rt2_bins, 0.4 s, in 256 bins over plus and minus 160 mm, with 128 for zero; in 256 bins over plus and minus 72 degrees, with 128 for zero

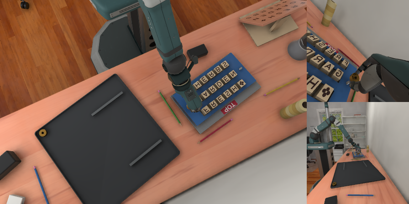R -25 613 840, -1 3 -100, -10 99 3, 14, tips 15 27 124, 15 67 126, 6 45 62. Base. Camera 208 768 1849, -10 -22 -97, -90 44 0

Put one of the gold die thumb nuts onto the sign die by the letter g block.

0 128 126 116 128 128 128 253 128 128 128 128 128 128 128 128 128 128 128 128
